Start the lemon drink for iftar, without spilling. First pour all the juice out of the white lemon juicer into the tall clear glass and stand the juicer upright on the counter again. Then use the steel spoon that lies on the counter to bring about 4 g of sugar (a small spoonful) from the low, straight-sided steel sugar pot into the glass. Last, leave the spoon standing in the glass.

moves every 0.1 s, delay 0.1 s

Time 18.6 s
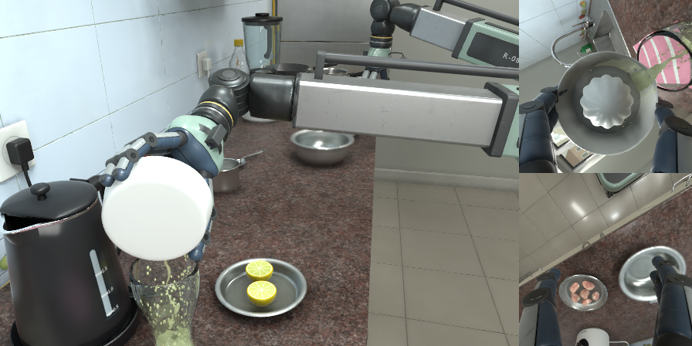C523 R579578553497600503434500425126t500425646i512574647m488574647e599523535 L469558355471530409556582510115t500572645i512439648m488440648e512541406

L500499511482503499500
L500499510483502500500
L500500508485502500500
L501500507487501500500
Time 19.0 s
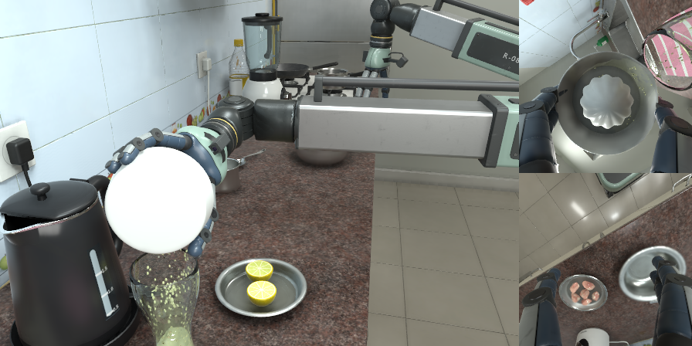C523 R579578553497600503434500425126t500425646i512574647m488574647e599523535 L469558358468510406557582489115t500572645i512439648m488440648e513552411

L501499504492501500500
hold
hold
hold
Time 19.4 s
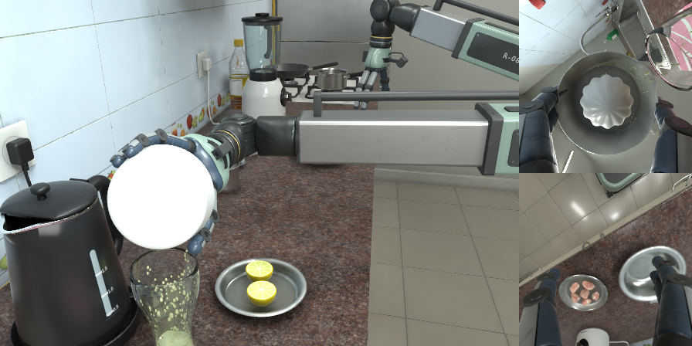C523 R579578553497600503434500425126t500425646i512574647m488574647e599523535 L469558360467498406556580479115t500572645i512439648m488440648e514557413

hold
hold
hold
hold
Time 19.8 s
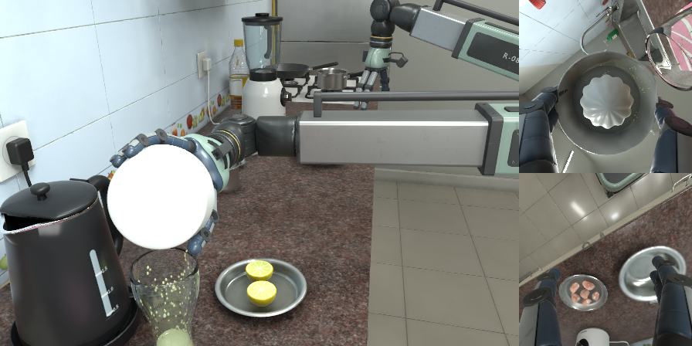C523 R579578553497600503434500425126t500425646i512574647m488574647e599523535 L469558360467498406556580479115t500572645i512439648m488440648e514557413

hold
hold
hold
hold
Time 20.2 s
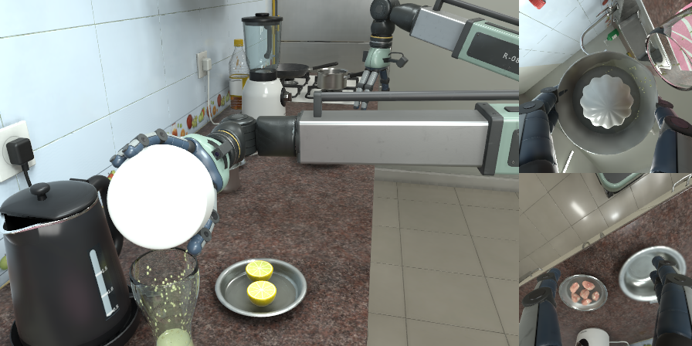C523 R579578553497600503434500425126t500425646i512574647m488574647e599523535 L469558360467498406556580479115t500572645i512439648m488440648e514557413

hold
L500497497504500500500
L500496494509499500500
L500494491514498500500
